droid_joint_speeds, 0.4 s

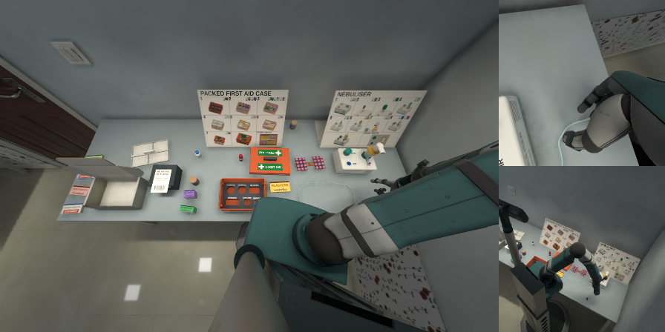R joints 48 28 128 18 84, 360 -277 121, 46 39 -80, -49 -65 -59, 22, tips 15 21 124, 15 72 125, 6 43 75. Torso joints 694. Base. Camera -3 190 822, 38 12 -92, 29 -96 0

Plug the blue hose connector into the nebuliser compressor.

[0.08, 0.15, -0.23, 0.53, 0.44, 0.77, 0.000, 0.000, 0.000, 0.000, 0.000, 0.000, 0.000, 0.000, 0.000, 0.000, 0.000, 0.000, 0.000]
